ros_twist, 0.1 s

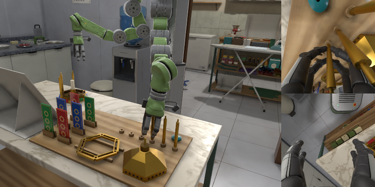R 451 -283 1001, 0 0 -100, 0 100 0, 126, tips 18 -74 147, 18 74 147, -18 74 147, -18 -74 147. L 363 645 876, 16 -7 -98, 40 92 0, 5, tips 19 12 146, 18 -9 146, -18 -5 145, -18 5 145. Base. Camera 716 1288 1315, -41 -84 -35, -90 43 3

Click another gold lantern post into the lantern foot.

right_twist: {linear: {x: 0.000, y: 0.000, z: 0.000}, angular: {x: 0.00, y: 0.00, z: 0.00}}
right_gripper: {position: 0.126}
right_thumb: {thumb_x: 0.000, thumb_y: 0.000, thumb_z: 0.000}
right_index: {index_x: 0.000, index_y: 0.000, index_z: 0.000}
right_middle: {middle_x: 0.000, middle_y: 0.000, middle_z: 0.000}
right_ring: {ring_x: 0.000, ring_y: 0.000, ring_z: 0.000}
left_twist: {linear: {x: 0.000, y: 0.000, z: 0.008}, angular: {x: 0.00, y: 0.00, z: 0.00}}
left_gripper: {position: 0.000}
left_thumb: {thumb_x: 0.000, thumb_y: 0.000, thumb_z: 0.000}
left_index: {index_x: 0.000, index_y: 0.000, index_z: 0.000}
left_middle: {middle_x: 0.000, middle_y: 0.000, middle_z: 0.000}
left_ring: {ring_x: 0.000, ring_y: 0.000, ring_z: 0.000}
cmd_vel: {linear: {x: 0.000, y: 0.000}, angular: {z: 0.00}}
